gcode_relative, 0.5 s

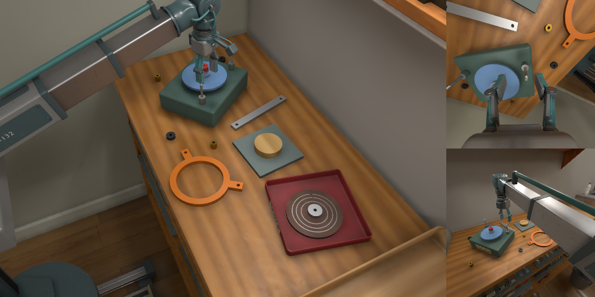R 781 100 194, 0 0 -100, -87 -49 -1, 56. Base. Camera 419 -774 916, 28 60 -75, 90 -44 -1

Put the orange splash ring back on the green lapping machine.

G91 G1 X-27.6 Y-84.6 Z-20.0 A0.1 B0.0 C57.6 S55.9
